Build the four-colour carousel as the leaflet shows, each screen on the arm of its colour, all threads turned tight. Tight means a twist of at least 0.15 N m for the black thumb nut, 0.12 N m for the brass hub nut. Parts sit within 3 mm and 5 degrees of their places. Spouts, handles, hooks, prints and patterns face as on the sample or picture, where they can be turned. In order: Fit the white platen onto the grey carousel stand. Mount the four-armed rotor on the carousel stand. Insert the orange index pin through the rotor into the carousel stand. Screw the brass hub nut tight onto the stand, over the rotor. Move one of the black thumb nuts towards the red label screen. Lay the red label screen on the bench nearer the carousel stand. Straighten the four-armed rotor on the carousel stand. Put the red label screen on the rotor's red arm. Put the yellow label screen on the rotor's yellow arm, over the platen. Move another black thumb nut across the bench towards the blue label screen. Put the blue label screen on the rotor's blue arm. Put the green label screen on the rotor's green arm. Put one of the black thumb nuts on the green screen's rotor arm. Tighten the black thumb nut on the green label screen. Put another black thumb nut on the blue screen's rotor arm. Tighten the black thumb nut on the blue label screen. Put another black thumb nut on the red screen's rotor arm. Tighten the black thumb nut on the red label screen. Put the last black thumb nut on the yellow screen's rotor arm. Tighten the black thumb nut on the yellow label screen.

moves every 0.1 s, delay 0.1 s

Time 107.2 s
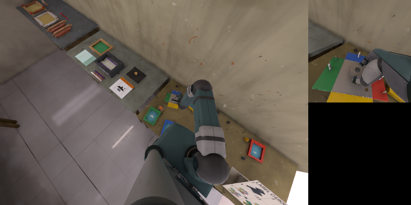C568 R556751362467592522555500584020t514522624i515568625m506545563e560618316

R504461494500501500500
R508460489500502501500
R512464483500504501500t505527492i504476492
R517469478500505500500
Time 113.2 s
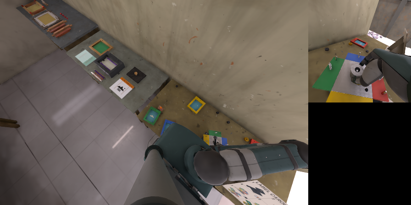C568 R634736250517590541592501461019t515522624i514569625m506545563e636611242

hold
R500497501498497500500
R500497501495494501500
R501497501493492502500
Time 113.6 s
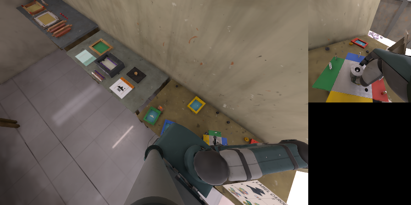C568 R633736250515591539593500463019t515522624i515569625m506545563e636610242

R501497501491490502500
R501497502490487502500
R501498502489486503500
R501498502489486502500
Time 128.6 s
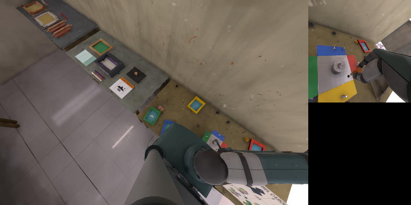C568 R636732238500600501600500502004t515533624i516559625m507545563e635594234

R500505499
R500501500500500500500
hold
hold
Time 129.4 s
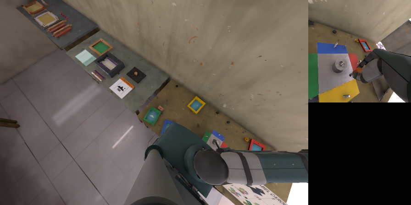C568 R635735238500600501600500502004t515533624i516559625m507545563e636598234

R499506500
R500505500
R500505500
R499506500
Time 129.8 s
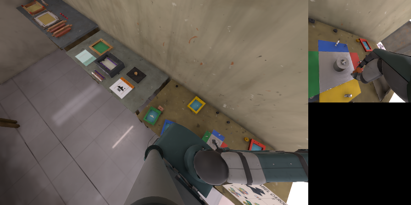C568 R635737238500600500600500503004t515533624i516559625m507545563e636601234

R500506500
R500506500
R500506500
R500505501
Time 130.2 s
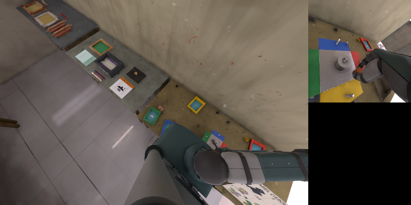C568 R635740238500600500600500503004t515533624i516559625m507545563e636604234

R500505501
hold
R500501500
R500501500
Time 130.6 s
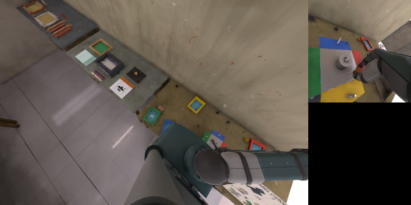C568 R635741238500600500600500503004t515533624i516559625m507545563e637606234

hold
Rt501509497i501490497
Rt500504499i500496499
Rt500499500i500501500
Rt500497500i500503500
Rt500495500i500505500
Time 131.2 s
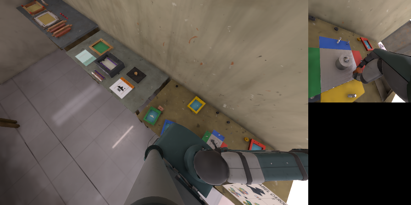C568 R635741238500600500600500503006t515532624i516560625m507545563e637606234

Rt500490500i499511500m500500502
Rt500492500i499509500m500499507
Rm500499506
Rt500499500m500500506
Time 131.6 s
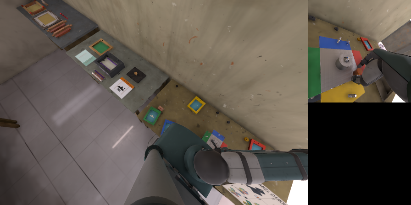C568 R635742238500600500600500503019t515523624i515570625m507544567e637606234

Rm499500506
hold
hold
R500490500
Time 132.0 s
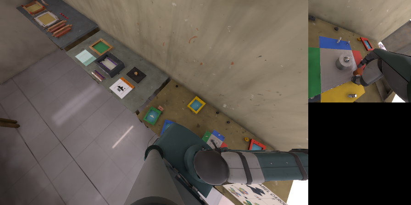C568 R635742238500600500600500503020t515523624i515572625m506544573e637606234

R502479500m500500501
R509469499i500499500
R516463498
R523458498
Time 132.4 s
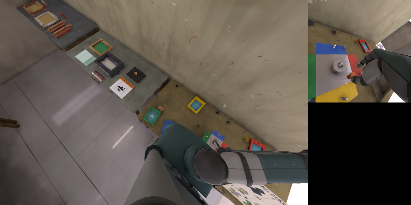C568 R638732238500600500600500503019t515523624i515572625m506543574e636597234

R527457498500501501500
R528457497
R528456497500501500500
R528456497
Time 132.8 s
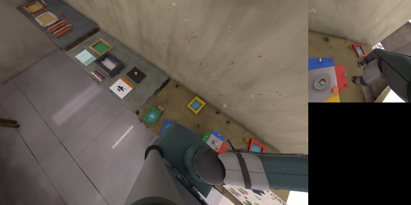C568 R649713237500600500600500502019t515523624i515571625m506543574e629575233

R528458497500501500500
R525462497
R521468498500501500500
R516477499
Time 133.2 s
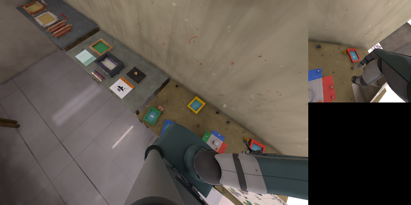C568 R660696236500600500600500501019t515523624i515571625m506543574e618557232

R511485499
R505492499
R501498500
hold
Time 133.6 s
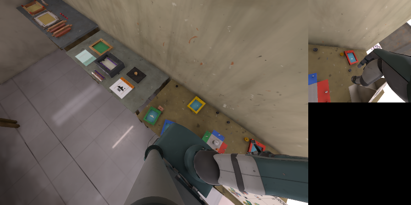C568 R664690235500600500600500500019t515523624i515571625m506543574e613552231

hold
hold
B495500495
B486500486
B474501475
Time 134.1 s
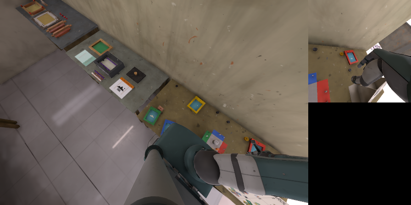C568 R664690235500600500600500500019t515523624i515571625m506543574e613552231

R498499497 B464501465
B456502457
R499499499 B449502450
B442503444
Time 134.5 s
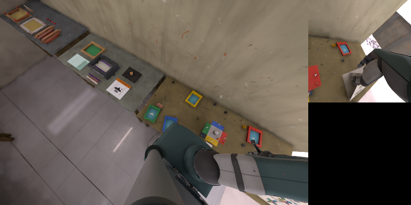C568 R664690235500600500600500500019t515523624i515571625m506543574e615552235

B436504439
B434504435
R499499499 B432504435
B431504434
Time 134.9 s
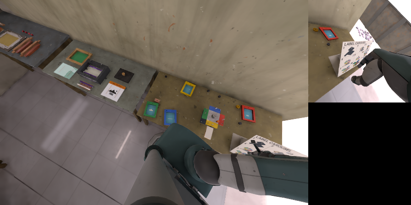C568 R664690235500600500600500500019t515523624i515571625m506543574e615552236

B433504435
B437504439
B442503444
B448503450
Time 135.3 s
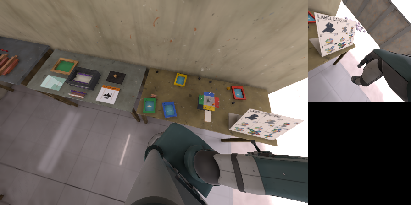C568 R664690235500600500600500500019t515523624i515571625m506543574e615552236

B455502457
B463502465
R501501501 B473501475
R501501502 B484501485
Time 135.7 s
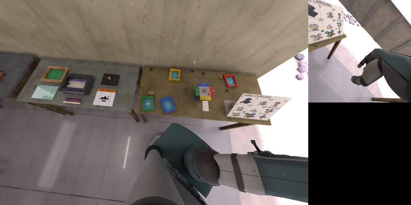C568 R664690235500600500600500500019t515523624i515571625m506543574e614552234

B495501494
B506501493
B516501483
B527500470
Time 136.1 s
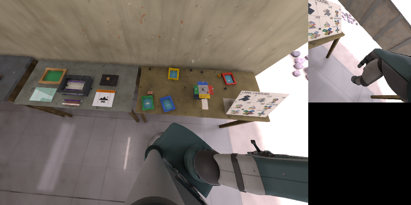C568 R664690236500600500600500500019t515523624i515571625m506543574e613552231

B536499457
B545498449
B553498443
R501500500 B559497438
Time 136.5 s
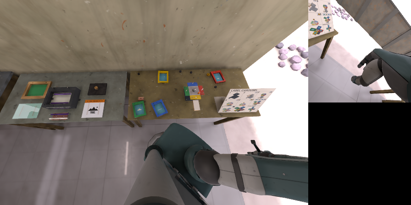C568 R664690235500600500600500500019t515523624i515571625m506543574e612552231

B564496432
R501500499 B567495428
B568495429
B568495430
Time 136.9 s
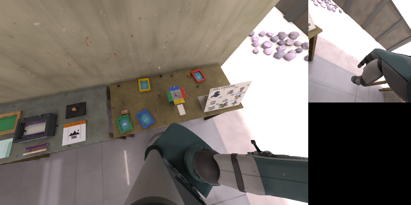C568 R664690235500600500600500500019t515523624i515571625m506543574e611552230

B567495432
B563495436
B558496442
B551497450
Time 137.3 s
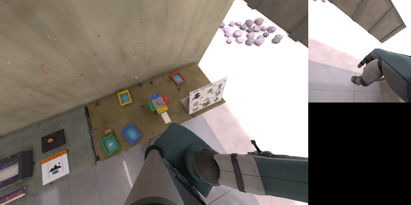C568 R664690235500600500600500500019t515523624i515571625m506543574e611552230

R499500499 B543497459
B535498467
B525498478
B514499488
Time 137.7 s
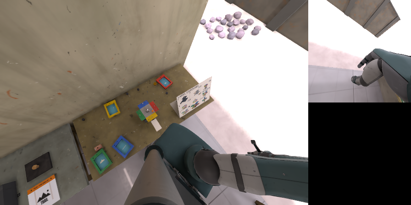C568 R664690235500600500600500500019t515523624i515571625m506543574e612552230

R498499500
R498499499
hold
hold
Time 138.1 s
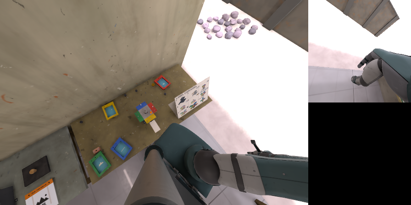C568 R664690235500600500600500500019t515523624i515571625m506543574e614552232

hold
hold
hold
hold
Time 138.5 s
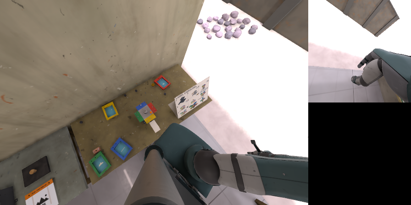C568 R664690235500600500600500500019t515523624i515571625m506543574e613552231

hold
B500500500
B501500503
B502500509
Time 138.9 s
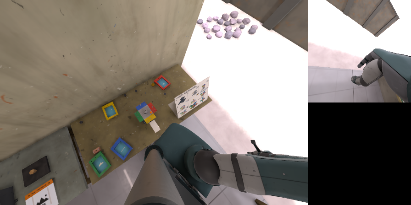C568 R664690235500600500600500500019t515523624i515571625m506543574e613552231

B504500518
B507500526
R500500501 B509500534
B510500541
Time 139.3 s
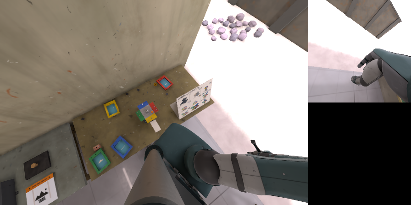C568 R664690235500600500600500500019t515523624i515571625m506543574e613552232

B512501548
B514501555
R500500501 B516501561
B517501566
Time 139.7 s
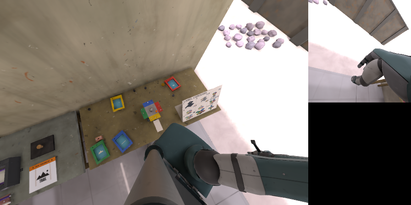C568 R664690236500600500600500500019t515523624i515571625m506543574e613552229

R500500501 B518501571
B519502576
B521502580
R500500501 B521502582
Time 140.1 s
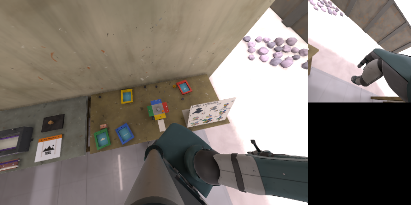C568 R664690236500600500600500500019t515523624i515571625m506543574e613552229

B522502584
B522502586
B522502587
B522502587
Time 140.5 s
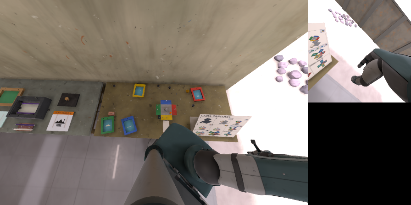C568 R664690236500600500600500500019t515523624i515571625m506543574e613552228

B522502585
B522502584
B521502582
B521502578
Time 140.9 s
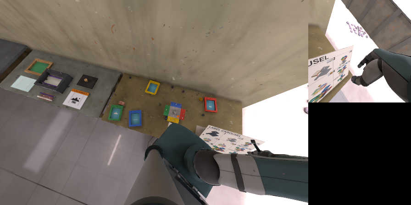C568 R664690236500600500600500500019t515523624i515571625m506543574e613552229

B520502574
B518502570
B517502565
B516502559
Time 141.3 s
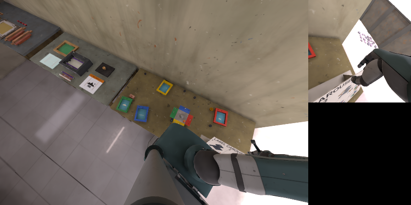C568 R664690236500600500600500500019t515523624i515571625m506543574e613552229

B514502553
R500500500 B512501546
B511501540
B509501533
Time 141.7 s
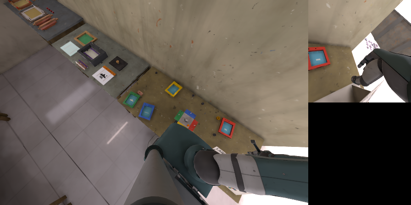C568 R664690235500600500600500500019t515523624i515571625m506543574e613552230

R500500500 B507501526
B505501519
B503501511
R500500499
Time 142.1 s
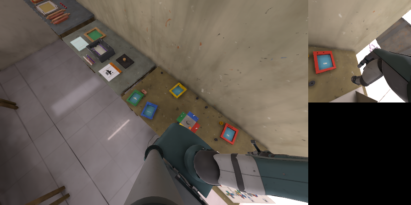C568 R664690235500600500600500500019t515523624i515571625m506543574e613552231

hold
hold
hold
R500507507500498497500t500497500i500503500 B500500500
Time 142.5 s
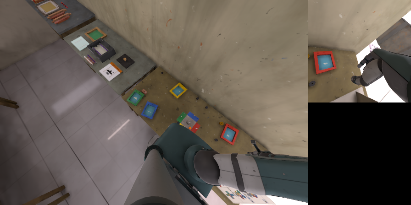C568 R664690235500600500600500500019t515523624i515571625m506543574e613552231

R501515514500497493500t500488500i500511500
R502524521500495490500
R502531527501493488500
R502536532501492487500
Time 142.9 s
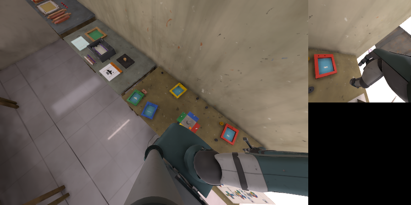C568 R665698242511599500599489506034t515513624i515581625m506544574e619559234

R503539534502492486500
R503540535502492488500
R504540536502492491500
R504539536501492494500
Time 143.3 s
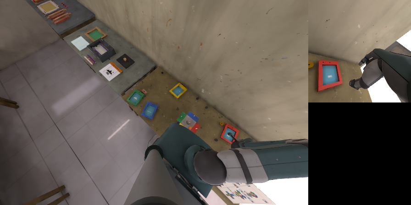C568 R667714256528596505594472517037t515511624i515582625m506544574e630581244

R504539536501492496500
R505539536500492500500
R505539536499493503500
R506538535499493506500
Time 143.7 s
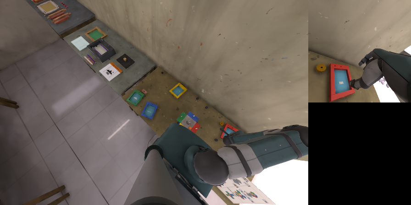C568 R669731271530595509591469528037t515511624i515582625m506544574e633600255

R506538536497493509500
R506537536496493511500
R506536535495494512500
R506533532495495512500
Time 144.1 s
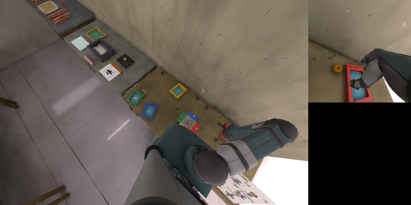C568 R671748286516599506591483539037t515511624i515582625m506544574e631612263

R505528527495495511500
R503519520496497508500
R502512513498498505500
R501506507499499502500
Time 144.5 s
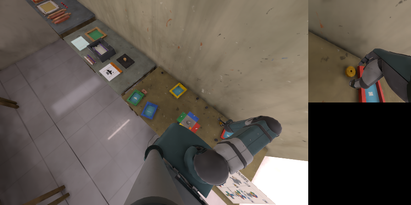C568 R673759296501600501590499545037t515511624i515582625m506544574e628621269

hold
hold
hold
R504506502t500504500i500497500
R507512503t501509500i501492500m500500498
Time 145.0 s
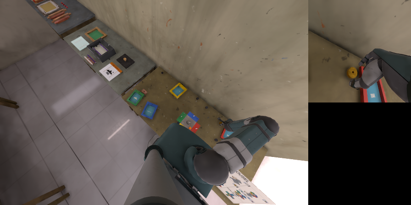C568 R673760297500600500589500545037t515511624i515582625m506544574e627623269

R505514502t500504500i500497500m501500500
R502513501t501509499i501492499m500500498
R501513500t500498500i500502500m500500501
R500511500
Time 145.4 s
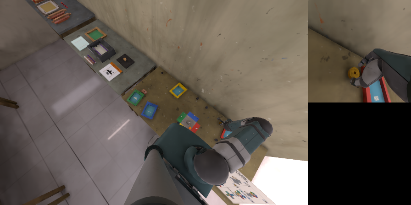C568 R675766298500600500589500545027t515518624i515576625m506544573e626629269

R500507500t500495501
R500502500
hold
Rt500506500i500495500
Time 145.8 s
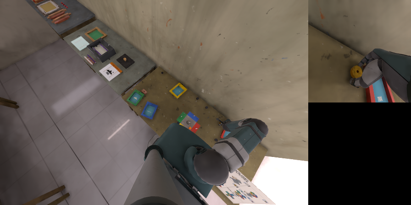C568 R675769298500600500589500545032t515515625i515578625m506544574e625633268

hold
Rt500506500i500495500
Rt500505500i500495500
Rt500504500i500495500
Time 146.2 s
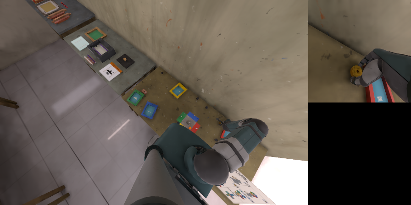C568 R675769298500600500589500545023t515520625i515574625m506544574e625633268

Rt500504500i500495500
Rt500502499i500497499
Rt500508498i500492498m500500498
Rt501514497i502487497m500500497
Rt501516496i502485496m500500497
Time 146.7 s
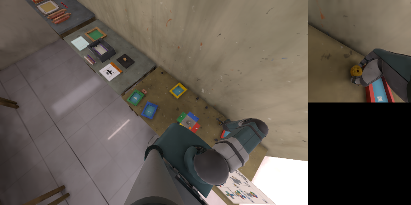C568 R675769298500600500589500545020t515522624i515570625m506544573e625633268

Rt501516496m500500497
Ri501485496m500500497
Rm500500497
Rm500500497
